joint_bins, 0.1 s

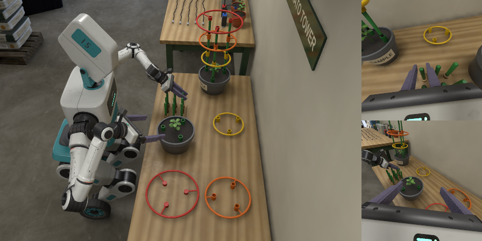R joints 15 77 37 138 -71 76 17, 368 -228 344, 65 56 -52, 63 -78 -5, 128. L joints 57 65 -61 133 -141 75 62, 512 238 107, 72 -6 -69, -8 -100 0, 30. Torso joints 114. Base. Camera 507 -1111 1333, -1 68 -73, 100 1 -1

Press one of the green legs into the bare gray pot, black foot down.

128 128 128 128 128 128 128 255 126 128 127 127 125 127 128 60 128 128 128 128
